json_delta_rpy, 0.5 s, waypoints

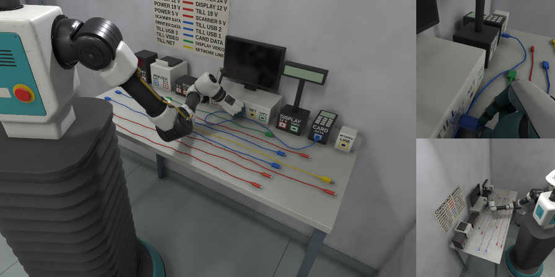R 427 -587 35, 43 -25 -87, -51 -86 0, 0, tips 15 40 124, 17 56 125, 6 44 65, -10 41 57, -21 41 52. Base. Camera -673 -467 695, 81 1 -59, 3 -100 3

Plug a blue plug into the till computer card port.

{"arm": {"position": {"x": 8.2, "y": -5.7, "z": 2.0}, "rotation": {"roll": -0.2, "pitch": -0.3, "yaw": 0.4}, "thumb": {"thumb_x": 2.7, "thumb_y": 16.5, "thumb_z": -6.2}, "index": {"index_x": 2.3, "index_y": -17.5, "index_z": -7.0}, "middle": {"middle_x": 0.0, "middle_y": 1.0, "middle_z": -1.8}, "ring": {"ring_x": 0.1, "ring_y": 1.8, "ring_z": -1.2}, "little": {"little_x": -0.3, "little_y": 0.8, "little_z": -1.7}}, "base": {"forward": 0.0, "left": -0.1, "turn_left": 0.0}}
